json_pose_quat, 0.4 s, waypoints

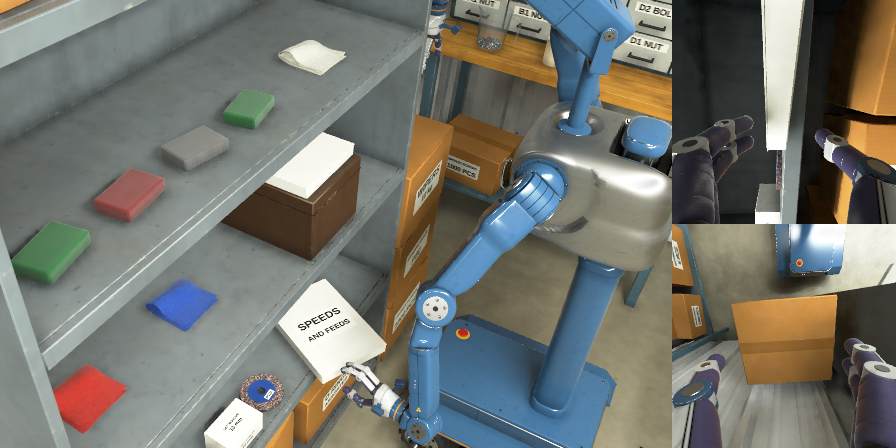R 547 -225 579, 0 0 -100, 0 100 0, 126, tips 0 -75 146, 12 74 147, -12 74 147. L 370 495 9, 99 -13 -5, -5 1 -100, 68, tips 0 44 146, 12 -41 146, -12 -41 146. Camera -98 1558 1492, 35 -69 -64, -87 -49 6
{"right": {"position": [0.547, -0.225, 0.579], "rotation": [0.001, 0.000, -1.000, 0.000], "gripper": 0.126, "thumb": [0.000, -0.075, 0.146], "index": [0.012, 0.074, 0.147], "middle": [-0.012, 0.074, 0.147]}, "left": {"position": [0.370, 0.495, 0.009], "rotation": [0.454, -0.478, 0.546, -0.517], "gripper": 0.068, "thumb": [0.000, 0.044, 0.146], "index": [0.012, -0.041, 0.146], "middle": [-0.012, -0.041, 0.146]}}

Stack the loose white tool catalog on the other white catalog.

{"left": {"position": [0.440, 0.403, 0.008], "rotation": [0.418, -0.421, 0.570, -0.569], "thumb": [0.000, 0.043, 0.146], "index": [0.012, -0.042, 0.146], "middle": [-0.012, -0.042, 0.146]}}
